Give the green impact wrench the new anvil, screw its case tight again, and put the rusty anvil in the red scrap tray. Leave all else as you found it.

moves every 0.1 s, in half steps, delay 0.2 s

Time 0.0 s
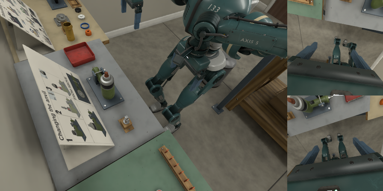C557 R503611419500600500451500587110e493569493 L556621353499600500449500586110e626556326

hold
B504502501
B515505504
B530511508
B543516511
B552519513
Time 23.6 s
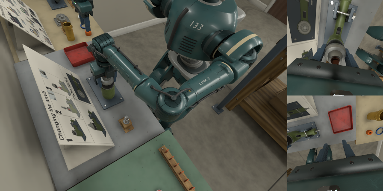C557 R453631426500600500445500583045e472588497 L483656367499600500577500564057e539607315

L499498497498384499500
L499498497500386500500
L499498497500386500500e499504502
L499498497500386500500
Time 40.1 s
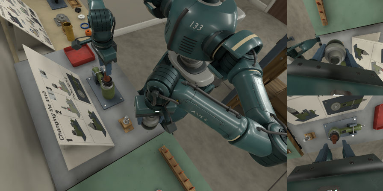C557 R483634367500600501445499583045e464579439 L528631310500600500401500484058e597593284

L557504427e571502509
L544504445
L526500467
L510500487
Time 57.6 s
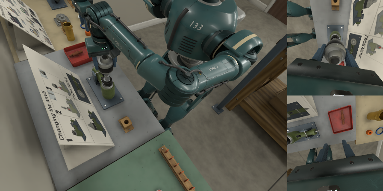C557 R453631426500600500445500583045e473586498 L483630367500600500407500464058e539585317

L500530500e499510497
L500560500e499526495
L500578500e501538491
L500574500e499538495
L501560498e500526496
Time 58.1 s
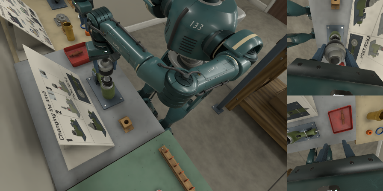C557 R453631426500600500445500583045e473586498 L483636367500600500407500464058e539588316

L501542498
L500532500
L500530500
L500530500
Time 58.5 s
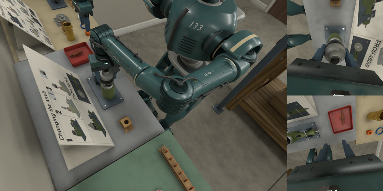C557 R453631426500600500445500583045e473587497 L483649366500600500407500464058e538594315

L500528500
hold
L500506500
hold
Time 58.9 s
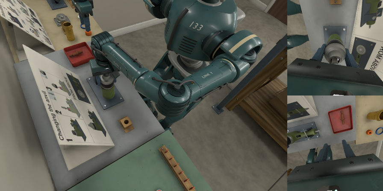C557 R453631426500600500445500583045e473586497 L483655367500600500407500464058e538598315

hold
L500504500501544498500
L500504500501588498500
L500504500501608498500e500502500
L501504498501612498500
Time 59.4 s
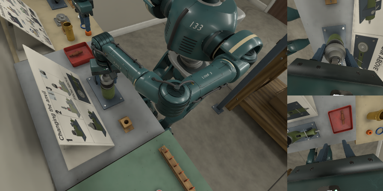C557 R453631426500600500445500583045e473587497 L483655367500600500401500484058e538598315

L501504498501612498500
L501504498501612498500e499502502
L501504498501610498500
L501504498501610498500
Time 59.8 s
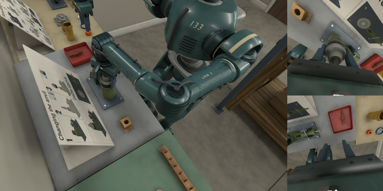C557 R453631426500600500445500583045e473586498 L483655367499600500420500560058e538599315

L501504498501610498500e498502499
L501504498501610498500
L501504498501612498500
L501504498501612498500e498500499
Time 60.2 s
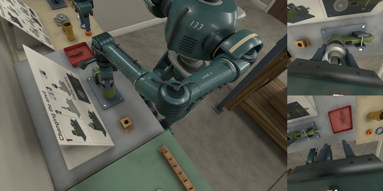C557 R453631426500600500445500583045e473586498 L483655367499600500487500599058e538599315

L501504498501610498500
L501504498501610498500
L501504498501610498500
L501504498501612498500e498500499
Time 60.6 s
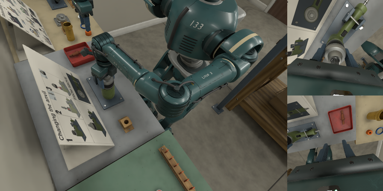C557 R453631426500600500445500583045e473586498 L483656367499600500562500578058e538598315

L501504498501612498500
L501504498501610498500
L501504498501610498500
L501502498500612500500e498500499
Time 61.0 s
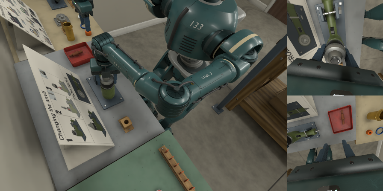C557 R453631426500600500445500583045e473586498 L483656367499600500600501509058e538599315

L501502498500612500500
L499502497500610500500
L499502497500610500500e497500501
L499502497500610500500
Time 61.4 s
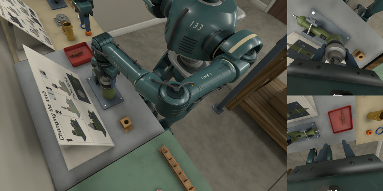C557 R453631426500600500445500583045e473586497 L483656367500600500576501435058e538599315

L499502497500610500500e497498501
L499502497500602500500
L499502497500564500500
L499502497500524500500
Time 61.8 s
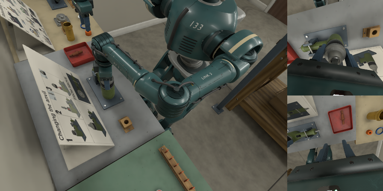C557 R453631426500600500445500583045e473586497 L483656367500600500506500400058e538599315

hold
hold
L499504497500500500510
L499504497500500500508
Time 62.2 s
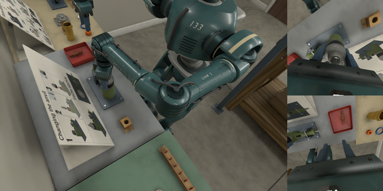C557 R453631426500600500445500583045e473586497 L483656367500600500486500401058e538599315

L500502500
hold
L499498502500492500500
L500498500500454500500
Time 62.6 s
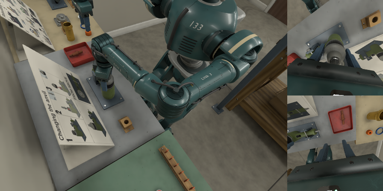C557 R453631426500600500445500583045e473586497 L483656366500600500486500401066e538600315

L500498500500412500500e498496499
L500500500498390499500
L500500500498386499500
L500500500500386500500e498498499
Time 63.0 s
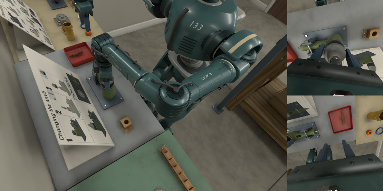C557 R453631426500600500445500583045e473586497 L483656366500600500529500404066e538599315

L500500500500386500500
L500500500500386500500
L500500500500388500500e498498499
L500500500500384500500
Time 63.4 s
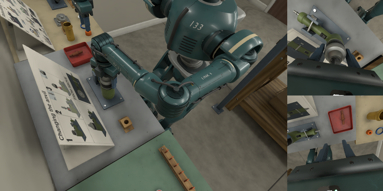C557 R453631426500600500445500583045e473586497 L483656366500600500590500457066e538599315

L500500500498386499500
L502500501498386499500e497498501
L500500500500386500500
L500500500500386500500
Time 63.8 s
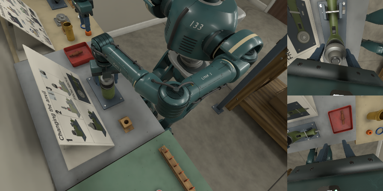C557 R453631426500600500445500583045e473586498 L483656366500600500596500528066e538599315

Re500502500 L500500500500384500500e500496500
L500498500498386499500
L500500500498386499500
L500500500500386500500
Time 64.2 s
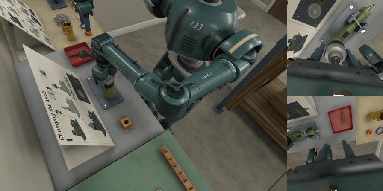C557 R453631426500600500445500583045e473586498 L483656366500600500534500594066e538599315

L500500500499386502500e500498500
L500500500499386502500
Re500502500 L500500500500386500500e500494500
L500502500500384500500
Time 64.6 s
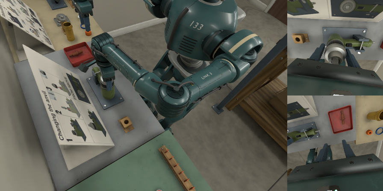C557 R453631426500600500445500583045e473586498 L483656366500600500454500589066e538599315

L500500500500386500500
L500498500500386500500
L500500500500394500500e499492502
L500500500500432500500
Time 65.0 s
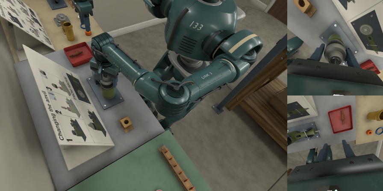C557 R453631426500600500445500583045e473586498 L483656367500600500403500524066e538598315

L500500500500474500500
hold
L500500500500500500460
L500500500500500500460
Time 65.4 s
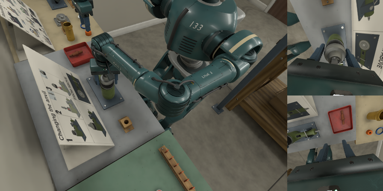C557 R453631426500600500445500583045e473586497 L483656366500600500401500484066e538597315

L500500500500502500460
L500500500500502500490
L500500500500508500490
L500500500500546500490
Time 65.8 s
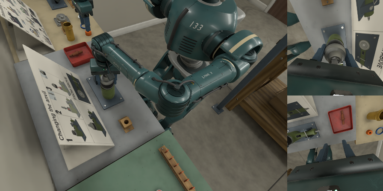C557 R453631426500600500445500583045e473586497 L483656366500600500401500484057e538597315

L500500500500588500500
L500500500500608500500
L500500500500614500500
L500500500500616500500e500500500
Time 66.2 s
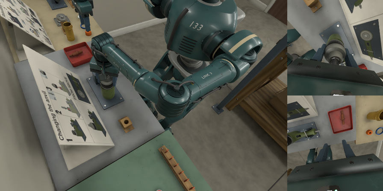C557 R453631426500600500445500583045e473586497 L483656366500600500404500526057e538598315

L500500500501614498500
L500500500501614498500e499498502
L503500499500614500500
L501500498500616500500
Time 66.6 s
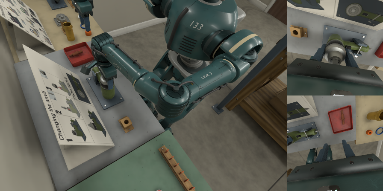C557 R453631426500600500445500583045e473586498 L483656367500600500454500589057e538599315

Re500502500 L501500498501614498500e500498500
L501500498501614498500
L501500498501614498500
L501500498501614498500e501502498
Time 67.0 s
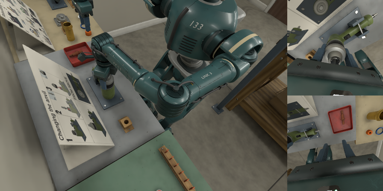C557 R453631426500600500445500583045e473586498 L483656367500600500536500593057e538599315

L501500498501614498500
L501500498501614498500e499500497
L501500498501614498500
L501500498501616498500e499498497
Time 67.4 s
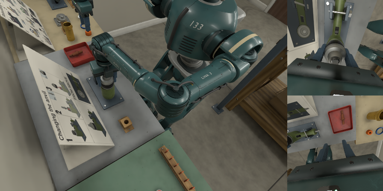C557 R453631426500600500445500583045e473586498 L483656367500600500593501537057e538599315

L499500497501614498500
L499500497501614498500
L499500497501616498500e498500499
L499500497501616498500
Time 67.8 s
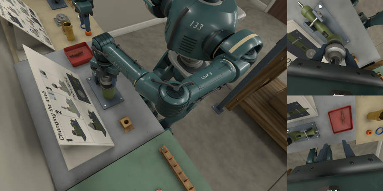C557 R453631426500600500445500583045e473586498 L483656367499600500590501455057e538599315

L499500497501616498500
L499500497500614500500e497498501
L499500497500606500500
L499500497500570500500
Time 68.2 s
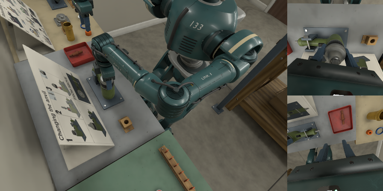C557 R453631426500600500445500583045e473586498 L483656367500600500527500404057e538600315

hold
hold
hold
L498500499500500500510
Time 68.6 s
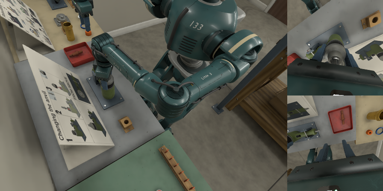C557 R453631426500600500445500583045e473586498 L483656367500600500486500401057e538599315

L498500499500500500509
hold
hold
L500500500500474500500
L500500500500430500500e498498499
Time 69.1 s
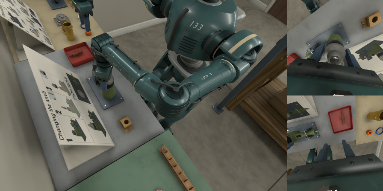C557 R453631426500600500445500583045e473586497 L483656366500600500486500401066e538599315

L500500500500396500500
L500500500498388499500
L500500500498386499500e498498499
L500500500500386500500
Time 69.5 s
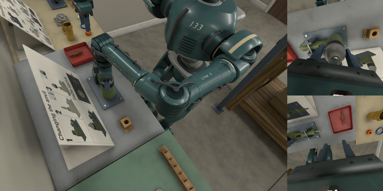C557 R453631426500600500445500583045e473586497 L483656366500600500528500404066e538599315

L500500500499384502500
L500500500500384500500e498498499
L500500500500384500500
L500500500498386499500
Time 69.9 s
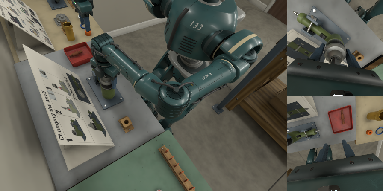C557 R453631426500600500445500583045e473586497 L483656366500600500585500447066e538600315

L502500501498386499500e497498501
L500500500500384500500
L500500500500386500500e498496499
L500500500500386500500
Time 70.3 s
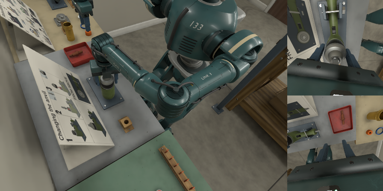C557 R453631426500600500445500583045e473586497 L483656366500600500593500538066e538599315

L500498500500386500500
L500500500500386500500e498500499
L500500500498386499500
L500500500498386499500
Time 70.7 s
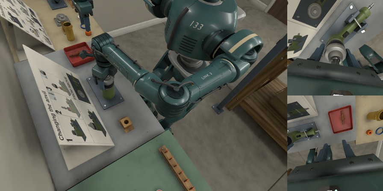C557 R453631426500600500445500583045e473586498 L483656366500600500544500590066e538599315

L500500500500386500500e501498498
L500500500500384500500
L500500500499386502500
Re502500501 L500502500500386500500e500496500
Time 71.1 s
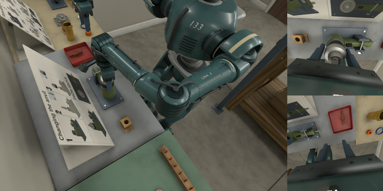C557 R453631426500600500445500583045e473586498 L483656366500600500453500588066e538599315

L500500500500386500500
L500498500500386500500
L500498500500410500500
L500502500500454500500
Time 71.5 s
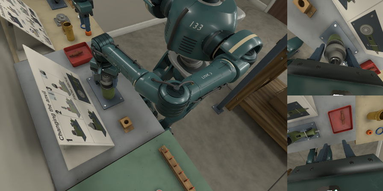C557 R453631426500600500445500583045e473586498 L483656366500600500406500535066e538598315

L500502500
hold
L500500500500502500460
L500500500500502500460
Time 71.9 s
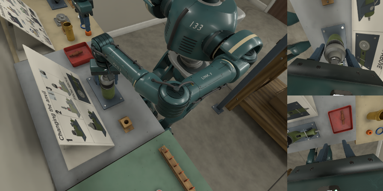C557 R453631426500600500445500583045e473586498 L483656366500600500401500483066e538599315

L500500500500500500460
L500500500500500500490
L500500500500524500490
L500500500500570500490e499494502
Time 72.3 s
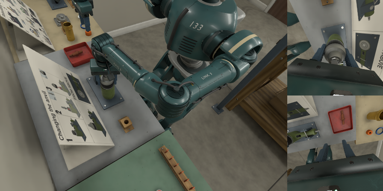C557 R453631426500600500445500583045e473586498 L483656366500600500401500484058e538599315

L500500500500602500500
L500500500500612500500
L500500500500614500500
L500500500500614500500e499496502
